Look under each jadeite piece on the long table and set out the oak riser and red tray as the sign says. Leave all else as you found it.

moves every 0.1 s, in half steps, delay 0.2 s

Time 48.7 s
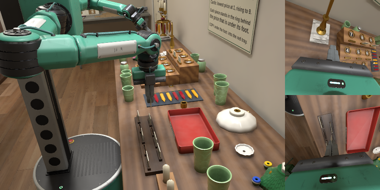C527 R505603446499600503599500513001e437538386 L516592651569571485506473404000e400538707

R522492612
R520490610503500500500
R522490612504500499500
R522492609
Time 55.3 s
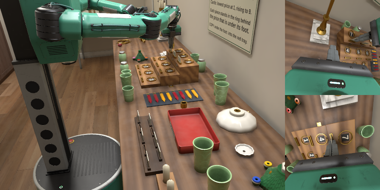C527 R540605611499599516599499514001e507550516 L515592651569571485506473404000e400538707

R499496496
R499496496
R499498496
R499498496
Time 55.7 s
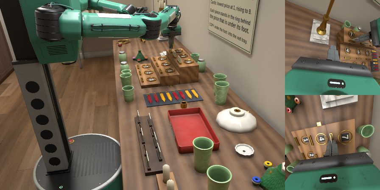C527 R540605611499599516599499514001e507550515 L515592651569571485506473404000e400538707

R499498496
R499498496
R499498496
R497498494
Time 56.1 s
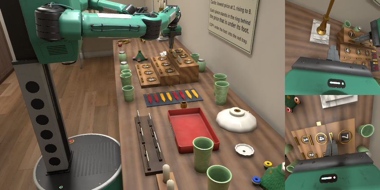C527 R540605611499599516599499514001e507550515 L515592651569571485506473404000e400538707

hold
R499498496
R499498496
hold
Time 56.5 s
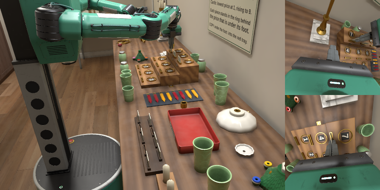C527 R540605610499599516599499514001e507551514 L515592651569571485506473404000e400538707

hold
hold
R497492497
R497488497
hold
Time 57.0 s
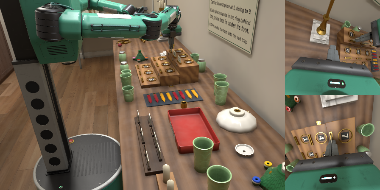C527 R540605610499599516599499514001e507551514 L515592651569571485506473404000e400538707

hold
hold
R497498500
R499500504
R497500509501500501500
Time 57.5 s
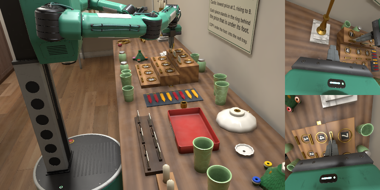C527 R540604610499599516599499514001e507550514 L515592651569571485506473404000e400538707

R496502510
R497504506
R499506499
R500506494
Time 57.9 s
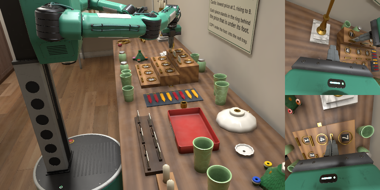C527 R540604612498599516599500514001e507550516 L515592651569571485506473404000e400538707

R500504492
R500506494494500500500
R500510497487500499500
R499512499482500496500
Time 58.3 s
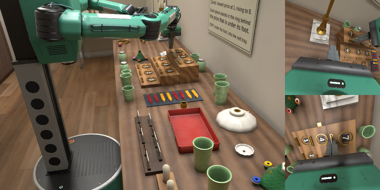C527 R540605612498599516599500514001e507551516 L515592651569571485506473404000e400538707

R499510499480500497500
R499508499480500497500
hold
R500500497496500499500
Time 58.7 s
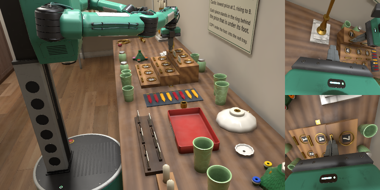C527 R540608612499600503599501514001e504550523 L515592651569571485506473404000e400538707

hold
hold
R500498497501500499517
hold
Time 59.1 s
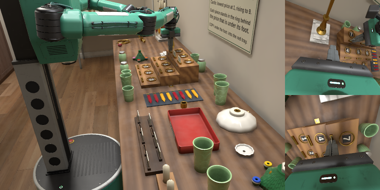C527 R540608612499600499599501514001e502549527 L515592651569571485506473404000e400538707

hold
hold
hold
hold
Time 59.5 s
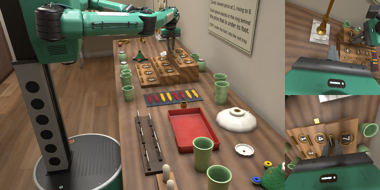C527 R540609612500600500599500514018e502549526 L515592651569571485506473404000e400538707

hold
R497468497
R497442492e507466499
R490438465
R481456434
R478480405
